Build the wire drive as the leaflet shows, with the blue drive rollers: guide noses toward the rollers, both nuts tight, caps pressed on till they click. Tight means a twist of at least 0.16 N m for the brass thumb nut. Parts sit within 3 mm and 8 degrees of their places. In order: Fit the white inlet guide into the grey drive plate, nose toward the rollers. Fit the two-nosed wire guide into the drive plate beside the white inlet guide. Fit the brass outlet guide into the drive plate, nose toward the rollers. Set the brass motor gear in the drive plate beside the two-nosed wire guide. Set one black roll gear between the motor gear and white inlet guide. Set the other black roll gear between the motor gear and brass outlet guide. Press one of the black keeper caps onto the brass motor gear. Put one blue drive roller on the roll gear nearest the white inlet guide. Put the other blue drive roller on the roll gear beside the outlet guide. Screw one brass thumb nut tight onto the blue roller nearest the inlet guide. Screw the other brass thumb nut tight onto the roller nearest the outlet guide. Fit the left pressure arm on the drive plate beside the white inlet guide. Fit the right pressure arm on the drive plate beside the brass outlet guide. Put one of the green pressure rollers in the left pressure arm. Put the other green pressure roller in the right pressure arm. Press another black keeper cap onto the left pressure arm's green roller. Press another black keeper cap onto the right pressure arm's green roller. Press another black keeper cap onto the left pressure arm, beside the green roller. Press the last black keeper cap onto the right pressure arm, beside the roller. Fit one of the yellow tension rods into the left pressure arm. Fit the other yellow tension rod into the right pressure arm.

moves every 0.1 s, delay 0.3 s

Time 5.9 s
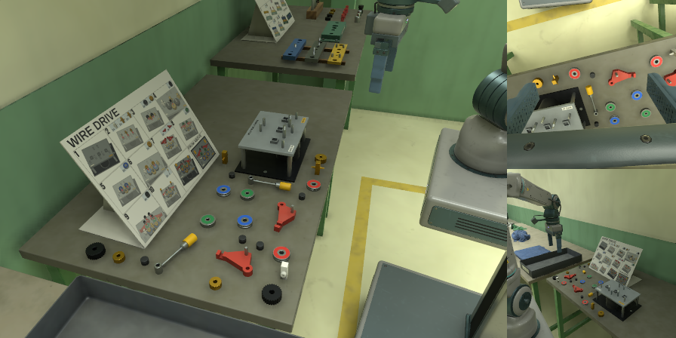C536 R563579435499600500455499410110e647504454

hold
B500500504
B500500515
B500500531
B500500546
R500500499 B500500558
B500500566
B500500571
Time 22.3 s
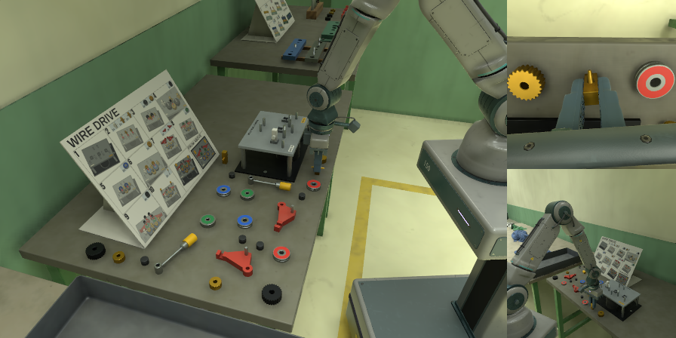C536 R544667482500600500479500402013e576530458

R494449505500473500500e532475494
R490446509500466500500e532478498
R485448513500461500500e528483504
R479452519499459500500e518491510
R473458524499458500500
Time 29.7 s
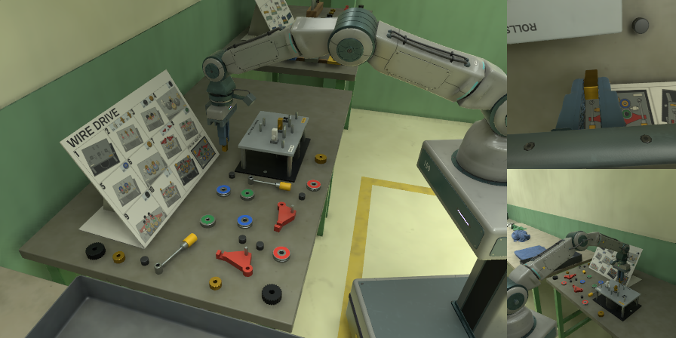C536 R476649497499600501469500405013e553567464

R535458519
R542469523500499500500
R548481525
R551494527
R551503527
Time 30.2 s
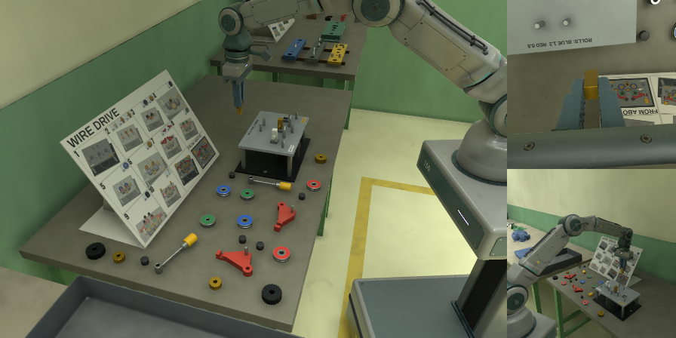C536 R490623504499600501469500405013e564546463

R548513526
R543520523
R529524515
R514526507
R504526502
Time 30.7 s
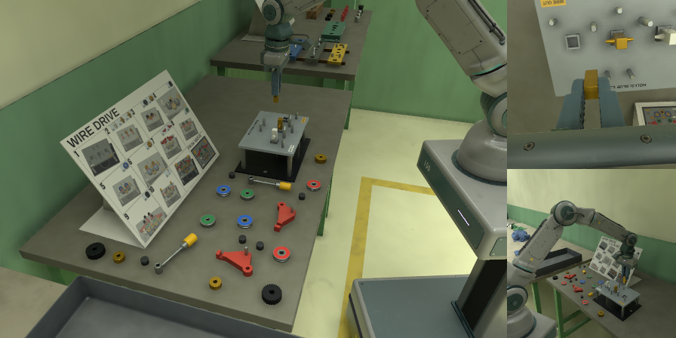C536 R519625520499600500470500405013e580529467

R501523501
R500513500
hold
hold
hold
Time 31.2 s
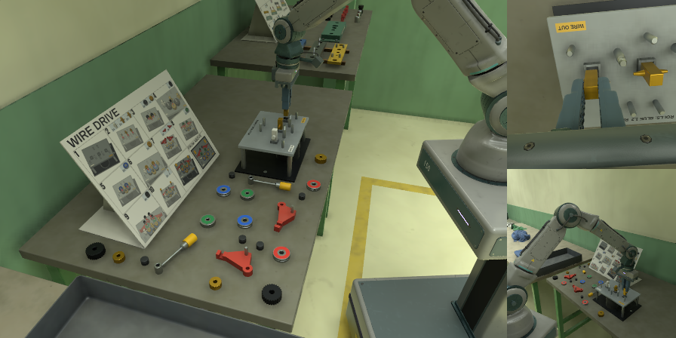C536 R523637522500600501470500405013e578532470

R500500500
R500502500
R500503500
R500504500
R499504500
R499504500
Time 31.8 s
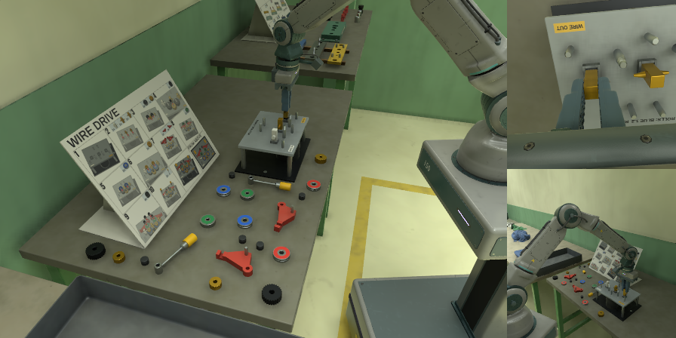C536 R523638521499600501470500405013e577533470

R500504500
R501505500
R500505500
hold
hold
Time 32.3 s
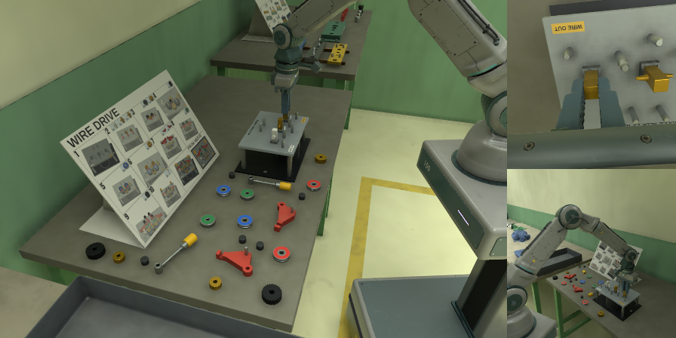C536 R523640522499600501470500405013e576534471

R500501500500500500514
R500501500500500500505
hold
hold
hold
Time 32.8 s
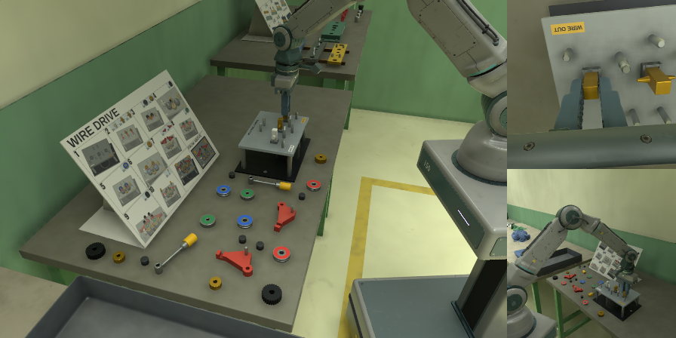C536 R523641522499600501470500405026e576534471

hold
R500490499
R502479497
R514475488500499500500e516481486
R527481477500498500500e523474481
R536490469500497500500e528472481
R540501467499496500500e527476483
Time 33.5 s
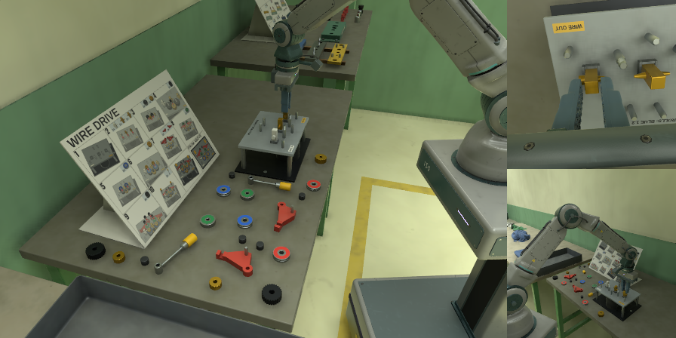C536 R523637521499600501470500405018e578532470

R538515468499496499500e520484487
R534526471500497499500
R526537477500497499500
R518543484499497500500
R510539492499498500500
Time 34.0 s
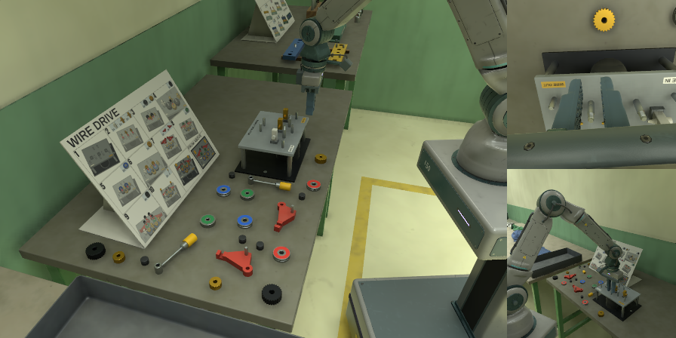C536 R541635505499600500475500403018e591519461

R504529497500498500500
R501515499
hold
hold
hold
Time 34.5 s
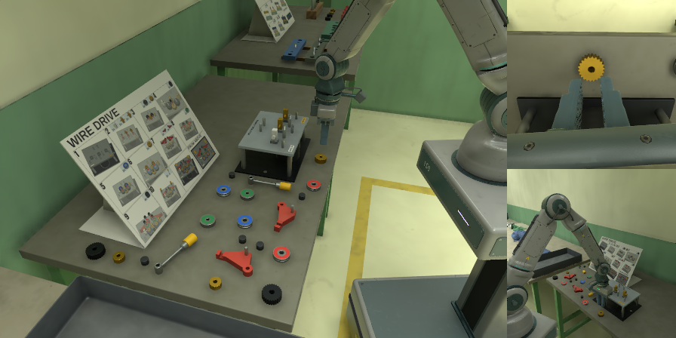C536 R550655498500600500480500402018e586524464

R500507500500500500530
R500514500
R500517501500501499500
R499517501
R500517500
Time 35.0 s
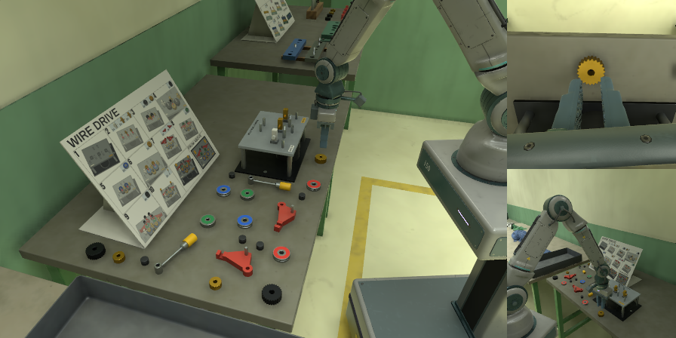C536 R550657498500600500481500402027e584525465

R500517500
R500515500
R500512500
R500507500
hold
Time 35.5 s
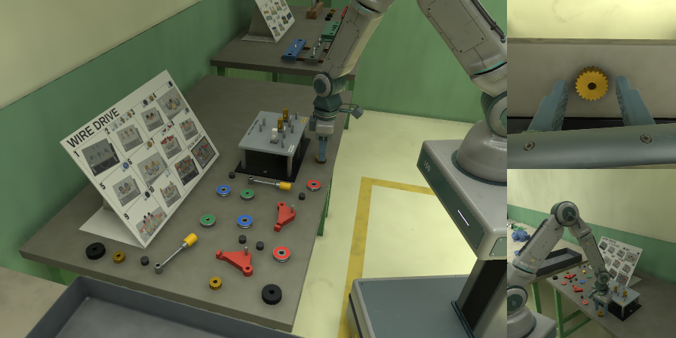C536 R549667498501600500480500402048e578532469

hold
hold
R501500499500500500460
R501500499500500500460
R500500500500500500461
hold
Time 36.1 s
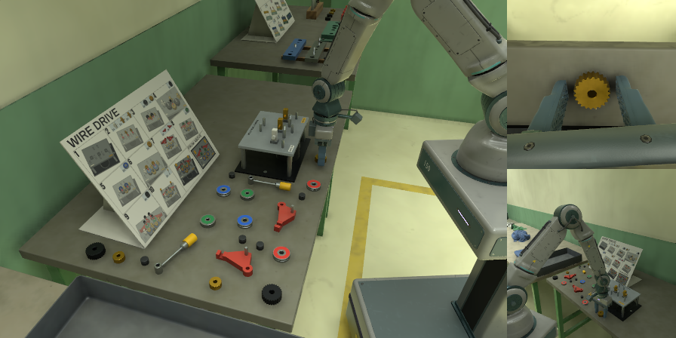C536 R549670498500600500480500402048e577533470

hold
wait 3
R500485500
R499469500
R497454501500502500500
R493444502500503500500
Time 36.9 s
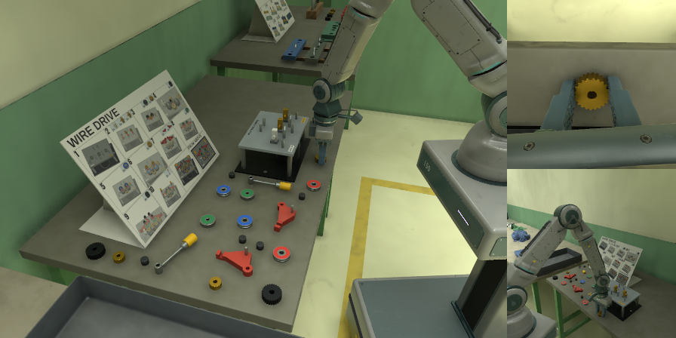C536 R550670498500600500480500402032e577533470

R487440503500503500500
R481442504500504500500
R471450506500504500500
R463461508500503500500
R461488508500503500500
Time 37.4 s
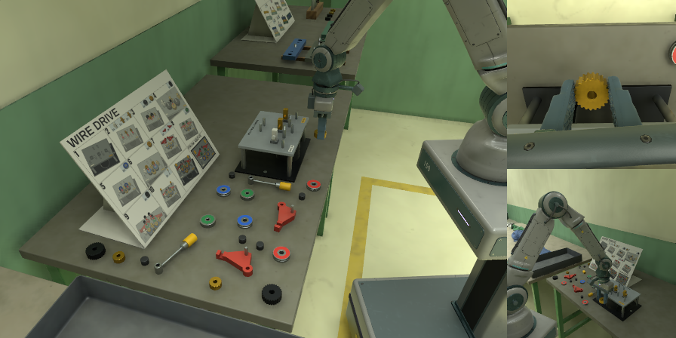C536 R547645499500600500476500403032e590520460

R465515507
R479527505500501501500
R493525502e484512502
R501514500e492506499
R500505499501500500500e498502499
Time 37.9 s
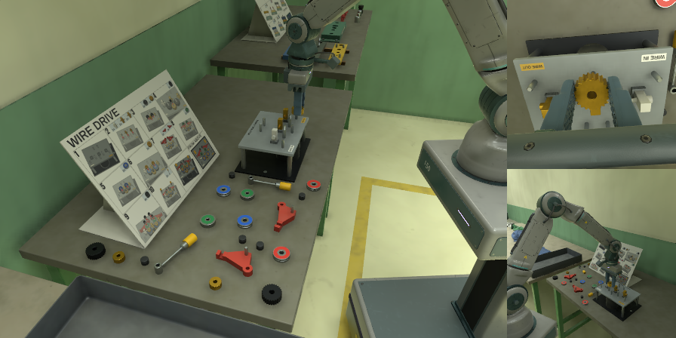C536 R529632502500600500471500404032e585523459

hold
hold
hold
R502501499
R503503499
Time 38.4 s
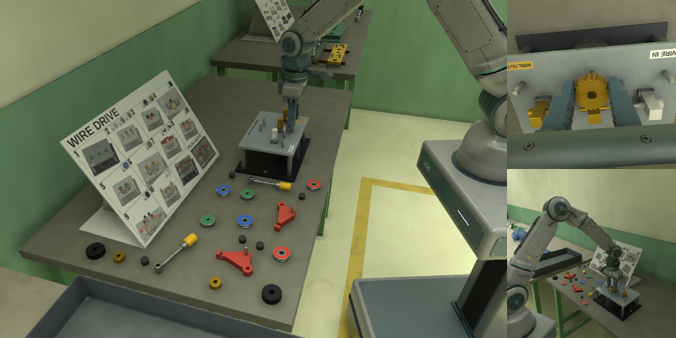C536 R527639503500600501470500405032e581526460

R501504500
R499505500
R499505500
R501504500
R500504500
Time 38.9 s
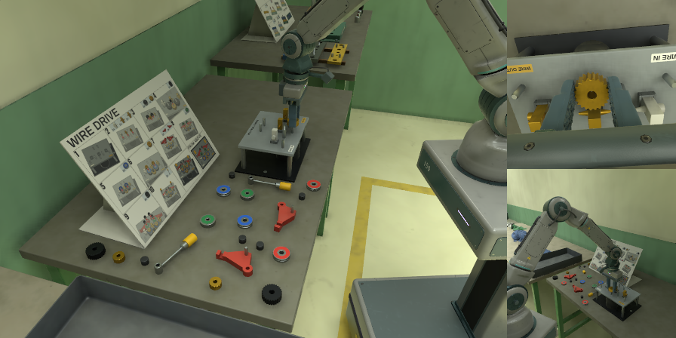C536 R527640503500600501470500405032e581526460

R500505500
R500505500
R500504500
R500504500
R500505500
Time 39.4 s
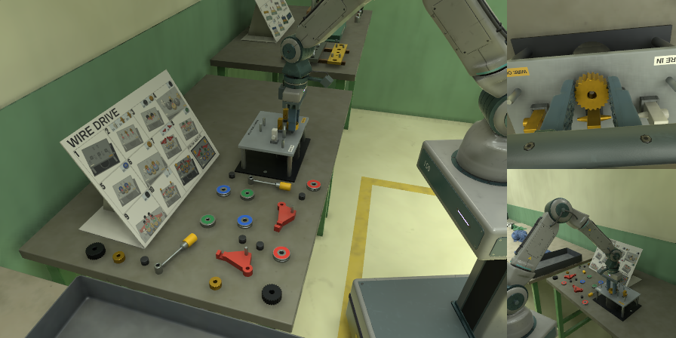C536 R527643503500600501470500405032e579528460

R500505500
R500504500
R500504500
R500504500
R500503500
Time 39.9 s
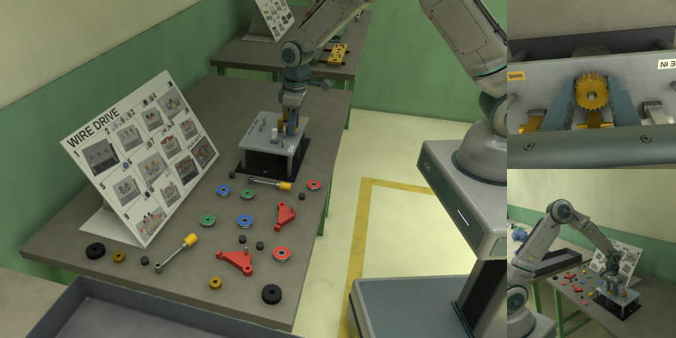C536 R527646503500600501470500405032e578529461

hold
hold
R500500500
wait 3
R500500500500500500514
R500500500500500500506
hold
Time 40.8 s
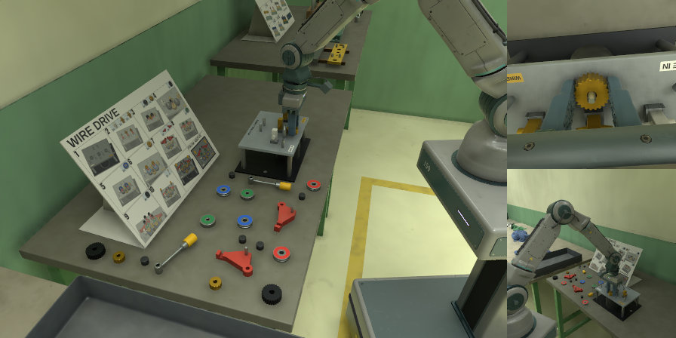C536 R527647503500600501470500405032e578530461

hold
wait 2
R500487500
R500475499
R499467494500499500500
R496468486500497500500
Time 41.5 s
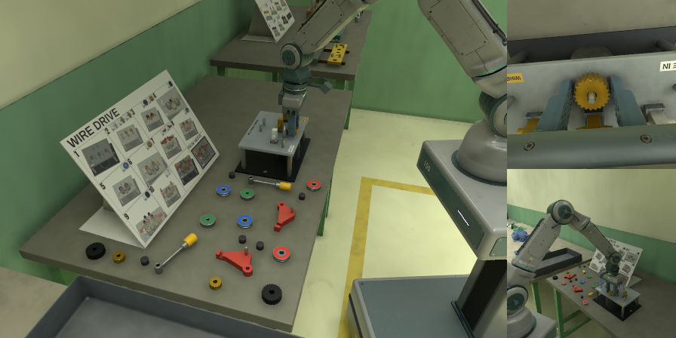C536 R527647503500600501470500405038e578530461

R490477467500495500500
R486488449500492500500
R484497440500490500500
R485502440500489499500
R486504441500488499500
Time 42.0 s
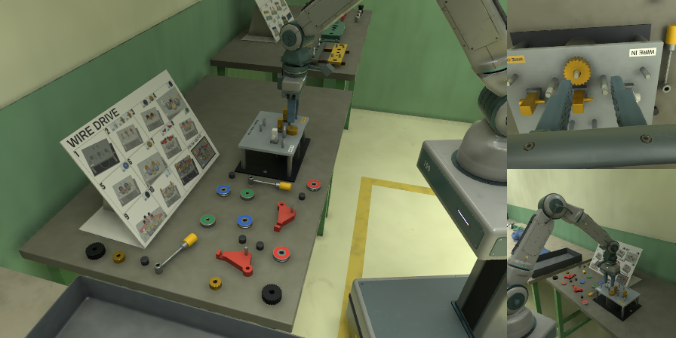C536 R524632492499600500476500403038e585522453

R487506440499487500500
R489507439499487500500
R489508439500487500500
R490510439500486500500
R491511440500486500500
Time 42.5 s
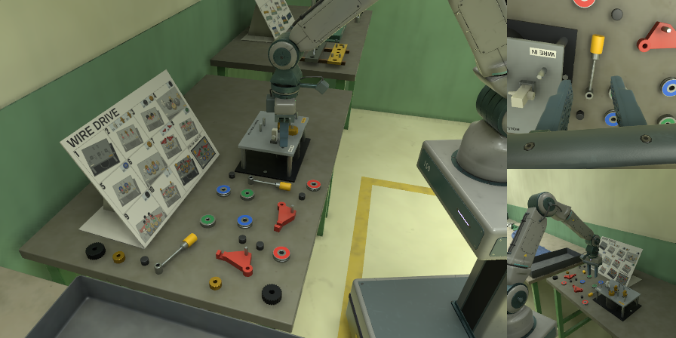C536 R517633462500600500496500400038e584522443

R492511440499486500500
R493512440499486500500
R493513440500487500500e492514472
R494514440500487500500e492516471
R496515440499487500500e492517472
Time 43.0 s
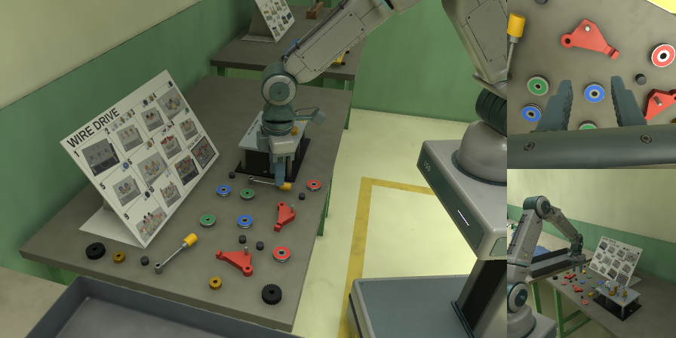C536 R511638429500600500522500402038e580527430

R496516442499488500500e492519473
R497518442500489501500e492522473
R499520444500491501500e493524473
R500520456499493500500
R501518470499495500500
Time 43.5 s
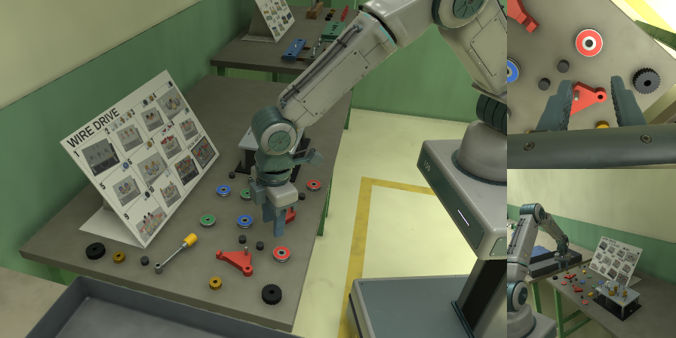C536 R508646396501600500545500411038e576536415

R500511486
R500504496
hold
R500500500500500500500
hold
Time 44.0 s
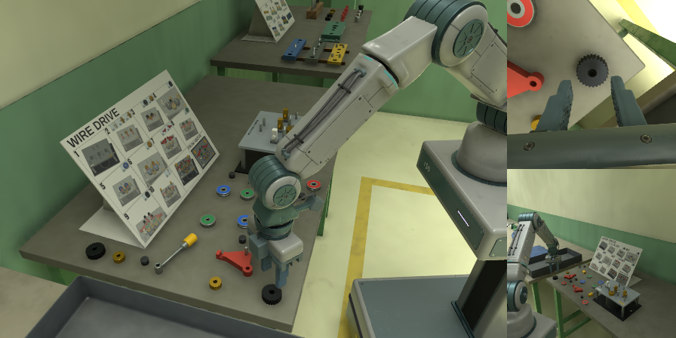C536 R507656376500600500555500416038e572546405

R500501500500500500516
R500506501500501500500
R499513500500503500500
R499516499500505500500
R499517499501505500500
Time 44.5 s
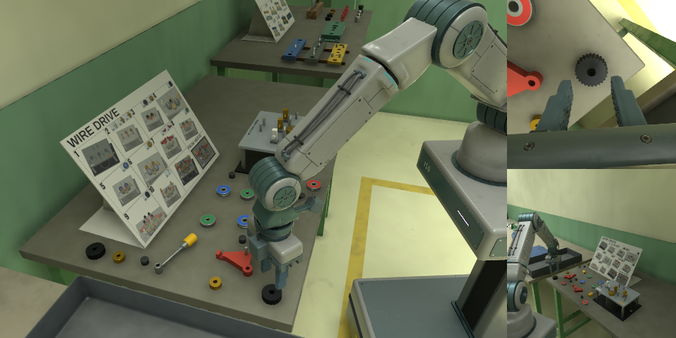C536 R507656375500600500555500416044e572546405

R500517500
R500517500
R500514500
R500512501
R500507500
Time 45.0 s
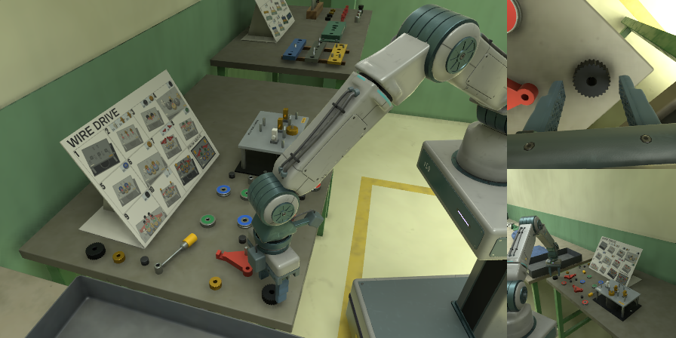C536 R507664375500600501549500413054e570552402

R500502500
hold
hold
R500500500500500500460
R500500500500500500460
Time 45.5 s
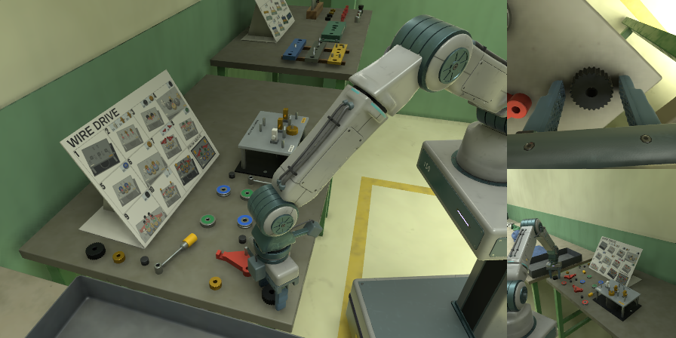C536 R507670375500600501549500413054e568555402

R500500500500500500460
R500500500500500500490
R500500500500500500490
R500500500500500500490
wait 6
R500486503500499500500
R500471508499498500500
R500461524499496500500
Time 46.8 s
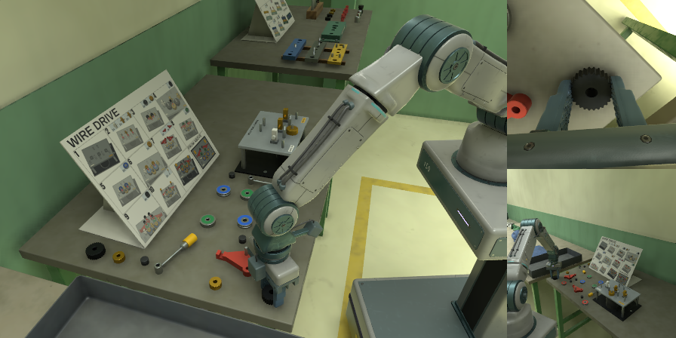C536 R507670375500600501549500413038e568555402

R501461541500493500500
R501465551500492500500
R502471555500491500500
R503475557500490500500
R503478558501489500500
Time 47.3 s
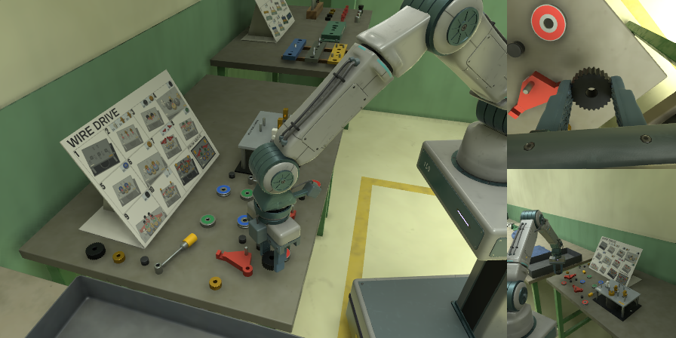C536 R507653388500600500556500417038e572543410

R504480559501489499500
R504481559500488499500
R505482560500488500500
R506484560500488500500e511487528
R506486560500488500500
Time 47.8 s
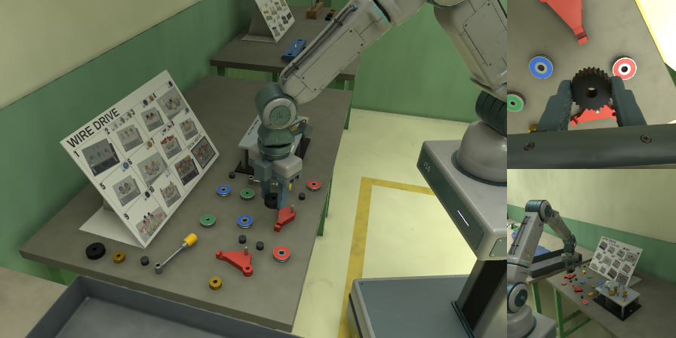C536 R509641420500600500572500430038e577530429

R506487560500489500500
R508488561500489500500
R508489561500489500500
R508491561501489500500
R508494561501490500500
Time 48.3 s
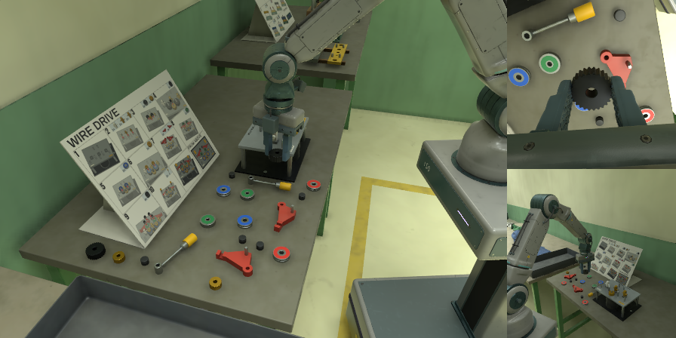C536 R513632456499600500587500450038e584522449

R510498560500491500500
R510502558500492500500
R507510544500494500500
R505516527500496500500
R503512512
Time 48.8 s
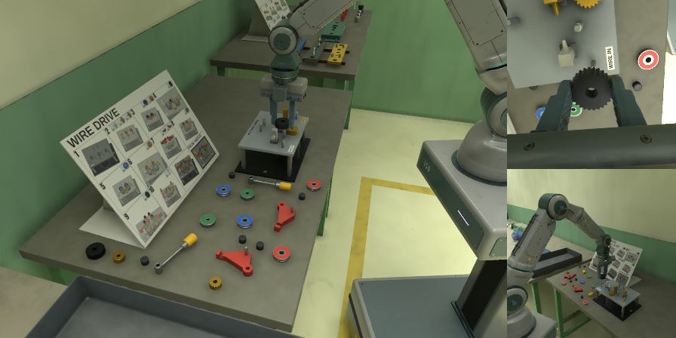C536 R518630486500600500594500465038e587522462

hold
hold
hold
hold
R500502500
